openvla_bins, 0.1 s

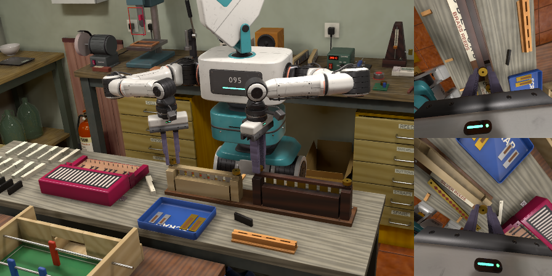R -118 75 1763, 8 91 41, -99 12 -9, 24. L 165 92 1627, 8 91 40, -55 38 -75, 25. Base. Camera 906, -8 -91 -41

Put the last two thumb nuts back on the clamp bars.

128 128 128 128 128 128 0 128 128 128 128 128 128 2 128 128 128
